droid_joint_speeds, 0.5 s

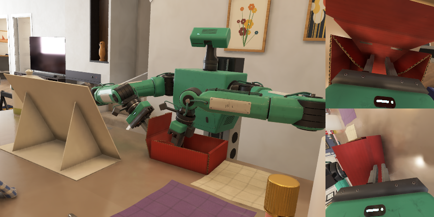R joints 80 24 -76 100 -72 58 -124, 524 101 982, -17 74 -65, 14 -64 -76, 11. L joints 95 55 -91 120 96 -76 -11, 502 188 937, 6 -25 -97, -97 -24 0, 33. Torso joints 552. Base. Camera 1220 814 1286, -70 -68 -20, -70 71 6

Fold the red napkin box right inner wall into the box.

[0.02, 0.09, 0.02, 0.02, 0.04, 0.10, -0.05, 0.77, 0.00, 0.00, 0.00, 0.00, 0.00, 0.00, 0.00, 0.68, 0.000, 0.000, 0.000, 0.000]
